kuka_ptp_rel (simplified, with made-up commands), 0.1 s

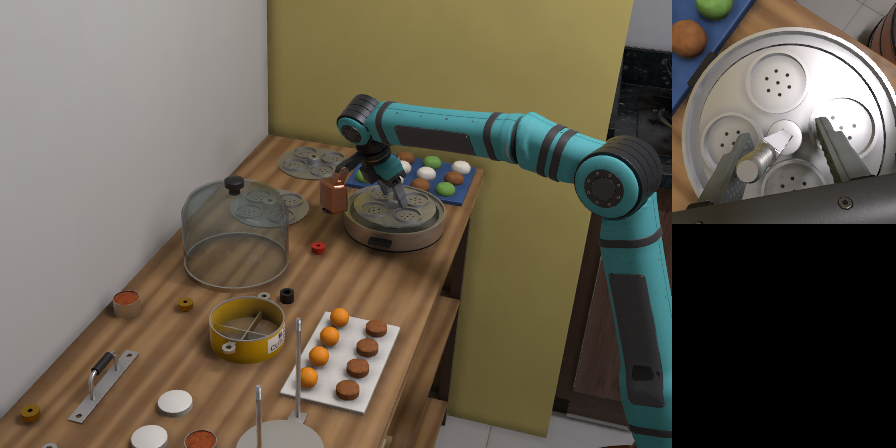R joints 36 15 85 -24 89 -67, 589 -492 81, -36 -24 -90, -55 83 0, 57. Camera 660 1252 1019, 3 -86 -50, -100 -5 3

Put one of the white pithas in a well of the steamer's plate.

PTP_REL {A1 0.15, A2 -0.13, A3 -1.76, A4 0.07, A5 1.50, A6 -0.84}
